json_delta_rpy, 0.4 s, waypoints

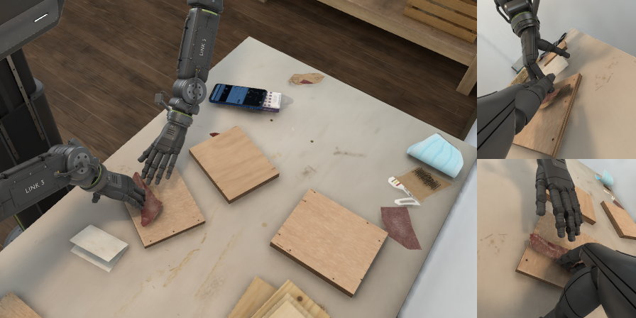R 328 -22 32, -15 -7 -99, 67 73 -16, 81, tips 13 -11 103, 17 89 104, 4 90 104, -11 90 102, -24 88 86. L 338 121 15, 7 -28 -96, -23 93 -28, 25, tips 47 -87 63, 22 -120 81, 4 -129 85, -15 -121 82, -34 -105 70. Camera 865 -380 978, -32 52 -79, 81 58 5

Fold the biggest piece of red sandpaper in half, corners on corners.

{"right": {"position": {"x": -1.1, "y": -2.6, "z": -11.1}, "rotation": {"roll": -1.9, "pitch": 2.3, "yaw": -0.2}, "thumb": {"thumb_x": 0.0, "thumb_y": 0.1, "thumb_z": 0.0}, "index": {"index_x": 0.9, "index_y": -0.8, "index_z": 0.0}, "middle": {"middle_x": -3.0, "middle_y": 5.9, "middle_z": 1.0}, "ring": {"ring_x": 1.0, "ring_y": -1.0, "ring_z": 0.0}, "little": {"little_x": 0.6, "little_y": 0.0, "little_z": -0.7}}, "left": {"position": {"x": 53.1, "y": -11.1, "z": -0.1}, "rotation": {"roll": 1.9, "pitch": 0.6, "yaw": -19.7}, "grip": 0.30, "thumb": {"thumb_x": -0.3, "thumb_y": -0.2, "thumb_z": 0.1}, "middle": {"middle_x": 0.0, "middle_y": 0.1, "middle_z": 0.1}, "ring": {"ring_x": -0.1, "ring_y": 0.0, "ring_z": -0.1}, "little": {"little_x": 0.0, "little_y": 0.7, "little_z": 0.4}}}
